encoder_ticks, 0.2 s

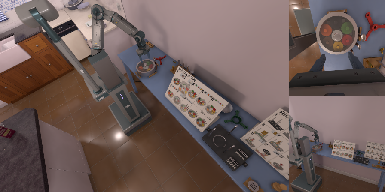R joints 59 32 -71 120 37 53 30, -127 -366 181, -3 -1 -100, -1 -100 1, 69. Torso joints 534. Base. Camera -1002 56 993, 54 -19 -82, -55 -82 -18
2724,2409,1237,3415,2465,2652,2385,69,534,0,0,2048

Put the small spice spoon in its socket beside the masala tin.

2740,2404,1247,3409,2467,2673,2379,69,534,0,0,2048
